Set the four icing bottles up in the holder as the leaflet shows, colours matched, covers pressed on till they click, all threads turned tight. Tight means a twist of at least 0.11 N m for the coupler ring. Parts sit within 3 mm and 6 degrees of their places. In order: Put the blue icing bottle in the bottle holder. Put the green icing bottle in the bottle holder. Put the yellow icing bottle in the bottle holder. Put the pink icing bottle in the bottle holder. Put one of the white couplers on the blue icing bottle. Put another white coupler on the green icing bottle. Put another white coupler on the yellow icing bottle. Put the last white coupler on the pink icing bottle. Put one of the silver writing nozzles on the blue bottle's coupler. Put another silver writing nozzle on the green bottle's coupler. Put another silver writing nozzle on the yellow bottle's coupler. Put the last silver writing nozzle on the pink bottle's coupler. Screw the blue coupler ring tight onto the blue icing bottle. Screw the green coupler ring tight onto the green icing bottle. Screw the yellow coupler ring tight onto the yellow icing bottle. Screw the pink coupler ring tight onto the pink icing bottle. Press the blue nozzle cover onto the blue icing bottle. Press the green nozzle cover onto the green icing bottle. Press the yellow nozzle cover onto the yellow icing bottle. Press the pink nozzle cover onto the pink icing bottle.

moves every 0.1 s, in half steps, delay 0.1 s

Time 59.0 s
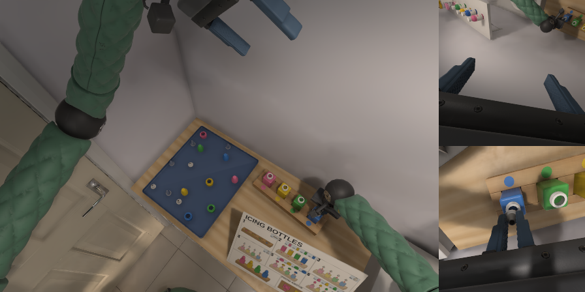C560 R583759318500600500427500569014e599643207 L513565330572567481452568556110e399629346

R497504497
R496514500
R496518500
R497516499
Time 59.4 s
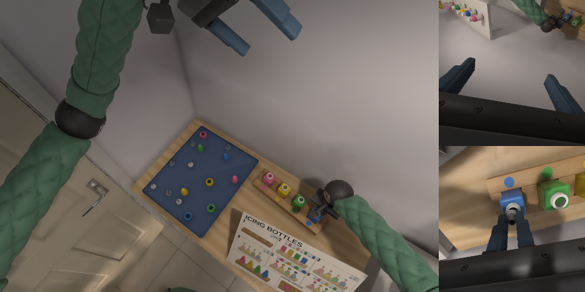C560 R583761318500600500427500569014e599644207 L513565329572567481452568556110e399629346

R499512498
R497510499
Re496504527
hold
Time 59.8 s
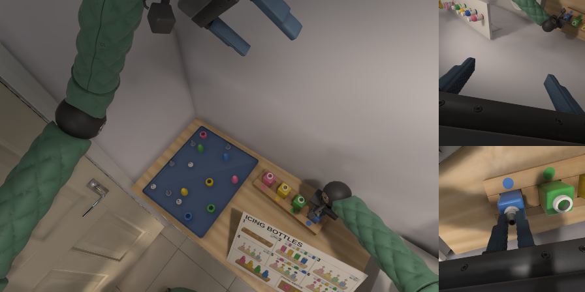C560 R583765318500600500427500569014e599645209 L514565330572567481452568556110e399629346

hold
hold
R499496496500500500512
hold
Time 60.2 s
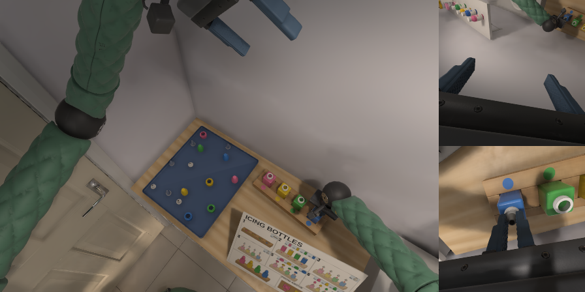C560 R583765318500600500427500569014e599644209 L513565330572567481452568556110e399629346

hold
hold
R497494499
R497478499
R494458500
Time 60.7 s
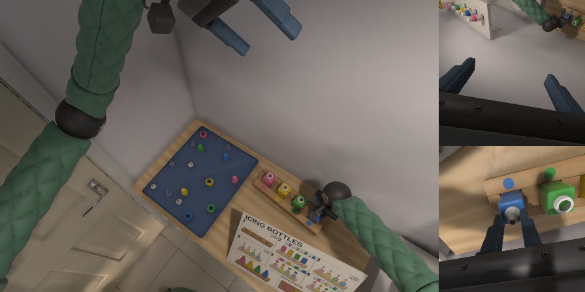C560 R583765318500600500427500569026e599644209 L513565330572567481452568556110e399629346

R477438507
R455434517
R431462531e492490557
R408494545500500500504
